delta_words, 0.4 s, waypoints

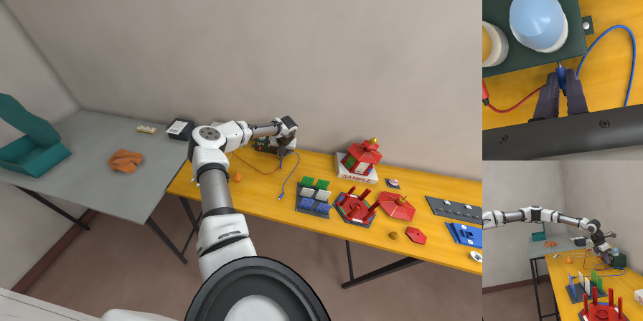R 199 608 634, 10 94 33, 96 0 -28, 11. Camera 653, 0 72 69, 100 0 0

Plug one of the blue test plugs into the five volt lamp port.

R right 4 away 12 tipaway 1 close 10
